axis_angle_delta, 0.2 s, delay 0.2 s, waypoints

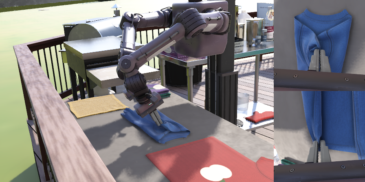R 406 63 833, -45 0 -89, 89 0 -45, 5. L 463 338 851, -42 0 -91, 91 0 -42, 2. Base. Camera 987 1435 1375, -35 -89 -30, -92 39 -7

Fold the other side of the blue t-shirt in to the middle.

right position: 0.3 0.0 -0.5; rotation: -0.04 1.00 0.01 1.4; gripper: 0.6
left position: 0.9 0.0 -1.2; rotation: -0.13 0.99 -0.04 1.1; gripper: 0.0
